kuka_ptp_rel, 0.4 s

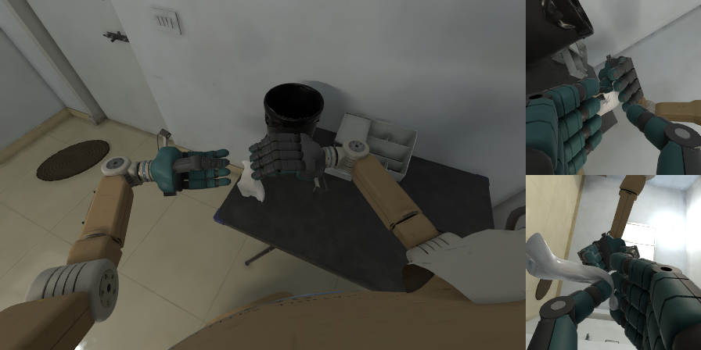R joints 3 26 85 116 -77 -99, 468 -161 987, 25 97 0, -13 4 99, 0, tips 0 -15 179, 43 6 185, 14 6 185, -14 6 185, -43 6 185. L joints 34 3 49 94 -98 52, 504 -53 979, -25 -97 -1, -47 12 88, 38, tips 0 33 180, 43 -30 183, 14 -30 183, -14 -30 183, -43 -30 183. Torso joints 599. Camera 89 -28 1488, 55 -20 -81, -35 -94 0

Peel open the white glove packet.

R: PTP_REL {A1 -0.04, A2 -0.19, A3 -0.47, A4 -0.03, A5 -0.23, A6 -15.12}
R: GRIP(0.6)
L: PTP_REL {A1 -1.34, A2 -0.23, A3 3.05, A4 -0.01, A5 0.09, A6 -14.19}
L: GRIP(35.0)
L: SET_thumb({thumb_x 0.0, thumb_y 0.3, thumb_z 0.7})
L: SET_index({index_x 0.0, index_y 1.2, index_z 0.3})
L: SET_middle({middle_x 0.0, middle_y 1.2, middle_z 0.3})
L: SET_ring({ring_x 0.0, ring_y 1.2, ring_z 0.3})
L: SET_little({little_x 0.0, little_y 1.2, little_z 0.3})
